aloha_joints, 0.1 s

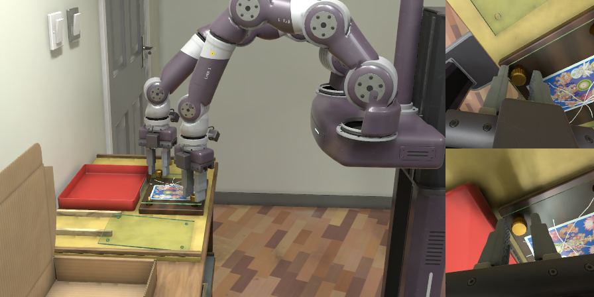R joints -12 56 26 52 0 46 -64, 561 -79 60, -1 0 -100, -97 23 1, 31. L joints -15 40 28 89 -1 24 64, 449 85 61, 0 1 -100, 75 -66 -1, 32. Torso joints 749. Base. Camera 338 1366 613, 3 -95 -32, -100 -4 1
[-0.265, 0.702, 0.486, 1.546, -0.012, 0.410, 1.122, 0.34, -0.218, 0.979, 0.455, 0.906, -0.002, 0.806, -1.119, 0.33, 0.749, 0.000, 0.000, 0.000]

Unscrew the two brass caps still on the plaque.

[-0.259, 0.705, 0.485, 1.541, 0.004, 0.421, 0.612, 0.34, -0.216, 0.981, 0.452, 0.908, 0.003, 0.807, -0.637, 0.33, 0.749, 0.000, 0.000, 0.000]
